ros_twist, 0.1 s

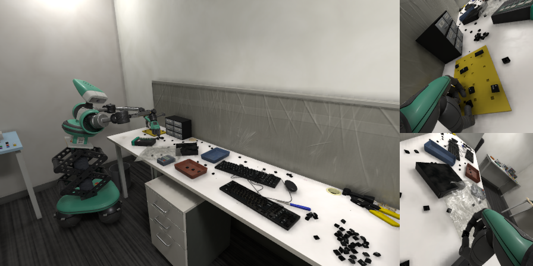R 551 -423 86, 1 1 -100, -23 -97 -1, 3, tips 18 34 106, 19 59 108, 7 44 65, -10 42 57, -22 41 52. L 678 32 21, 0 -1 -100, -45 89 -1, 10, tips 18 -30 106, 18 -65 107, 6 -44 74, -10 -40 66, -21 -39 59. Base. Camera -181 -2005 702, 57 76 -33, 80 -60 -1

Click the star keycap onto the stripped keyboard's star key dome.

right_twist: {linear: {x: 0.000, y: 0.000, z: 0.000}, angular: {x: 0.00, y: 0.00, z: 0.00}}
right_gripper: {position: 0.000}
right_thumb: {thumb_x: 0.000, thumb_y: 0.000, thumb_z: 0.000}
right_index: {index_x: -0.005, index_y: -0.004, index_z: -0.015}
right_middle: {middle_x: 0.000, middle_y: 0.000, middle_z: 0.000}
right_ring: {ring_x: 0.000, ring_y: 0.000, ring_z: 0.000}
right_little: {little_x: 0.000, little_y: 0.000, little_z: 0.000}
left_twist: {linear: {x: 0.018, y: 0.018, z: -0.043}, angular: {x: 0.00, y: 0.00, z: 0.00}}
left_gripper: {position: 0.010}
left_thumb: {thumb_x: 0.000, thumb_y: 0.000, thumb_z: 0.000}
left_index: {index_x: 0.000, index_y: 0.000, index_z: 0.000}
left_middle: {middle_x: 0.000, middle_y: 0.000, middle_z: 0.000}
left_ring: {ring_x: 0.000, ring_y: 0.000, ring_z: 0.000}
left_little: {little_x: 0.000, little_y: 0.000, little_z: 0.000}
cmd_vel: {linear: {x: 0.000, y: 0.000}, angular: {z: 0.00}}
